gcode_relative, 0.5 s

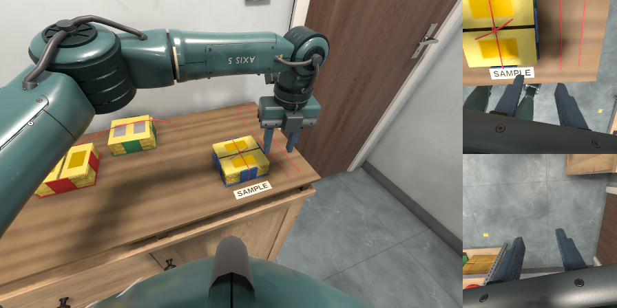R 250 -404 1045, 1 0 -100, 87 50 1, 44. L 446 -110 973, 0 1 -100, 7 -100 -1, 44. Base. Head 0 45. Camera 111 0 1284, 71 0 -71, 0 -100 0

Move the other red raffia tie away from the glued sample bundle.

T2 G91 G1 X18.9 Y-36.1 Z-44.0 A-0.2 B-0.2 C14.1 S44.0
